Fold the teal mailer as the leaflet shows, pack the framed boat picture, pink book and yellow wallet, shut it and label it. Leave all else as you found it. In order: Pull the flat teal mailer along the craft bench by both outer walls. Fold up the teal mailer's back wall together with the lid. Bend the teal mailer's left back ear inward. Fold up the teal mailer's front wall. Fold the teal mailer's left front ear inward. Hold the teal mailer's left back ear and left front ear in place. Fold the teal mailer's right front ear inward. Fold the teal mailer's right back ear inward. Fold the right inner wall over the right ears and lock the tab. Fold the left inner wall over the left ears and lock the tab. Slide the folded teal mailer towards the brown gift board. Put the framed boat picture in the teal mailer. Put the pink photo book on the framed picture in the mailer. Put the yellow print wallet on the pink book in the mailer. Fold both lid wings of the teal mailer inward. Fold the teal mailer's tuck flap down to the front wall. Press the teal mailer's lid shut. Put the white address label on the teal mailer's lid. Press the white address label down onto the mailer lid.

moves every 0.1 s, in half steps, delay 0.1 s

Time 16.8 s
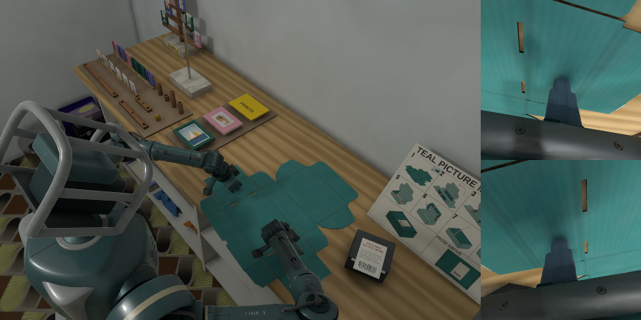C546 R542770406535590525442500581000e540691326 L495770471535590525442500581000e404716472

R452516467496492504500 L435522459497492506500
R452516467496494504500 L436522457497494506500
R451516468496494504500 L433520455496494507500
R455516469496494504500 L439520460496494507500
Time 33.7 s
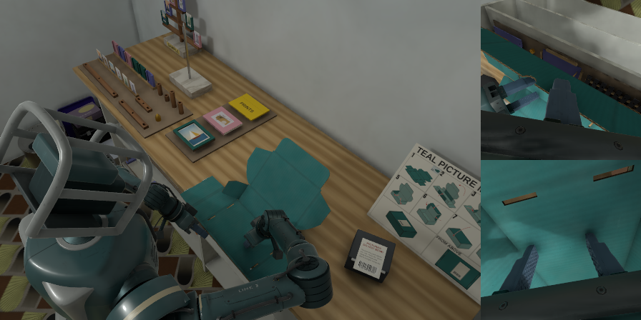C546 R512770417478594526422499438070e538678340 L472758414561578490452547574000e381731463

R468412490495498493536 L404524563484506491500e345370526
R451404479491498492500 L413514580486506492500
R442420471491498492500e482426505 L443506567490504493500
R440444464490498493500e482434505 L469502542
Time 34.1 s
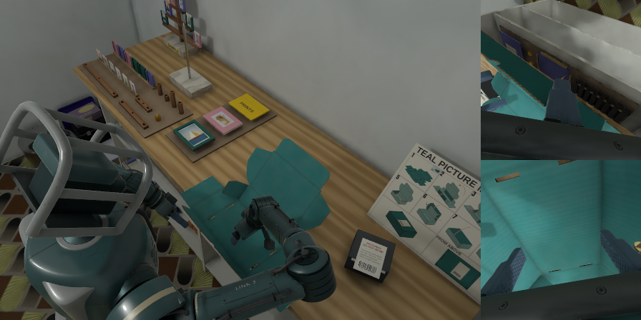C546 R505753413482596522422500437106e537667338 L454762428565573479458557571000e353708467

R439476454491498495500 L485502516497500497500
R440506450493500496500
R457546464494500497500
R480574484e503544530
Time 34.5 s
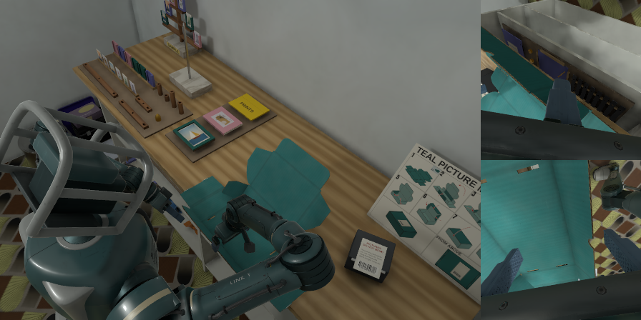C546 R492750404487598517423500437110e533656339 L451763431566571478459559569000e348699467

R504590504e511570524
R520588516e513584515
R519572515e513576504
R509552505e507552501
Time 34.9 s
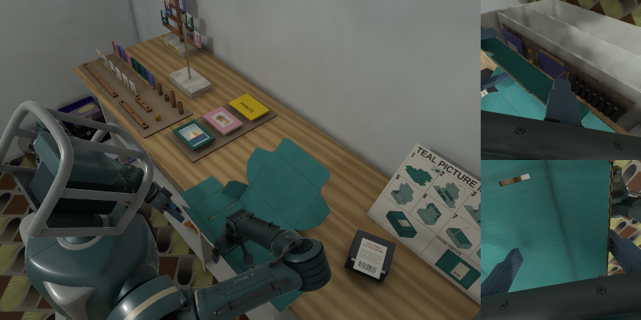C546 R493768405486598515423499436110e535669344 L451762431566572478459559569000e348699467

R501526501
R501518499499500499460
R506516503497500503460 L503502503
R509516505496500504460 L503500503
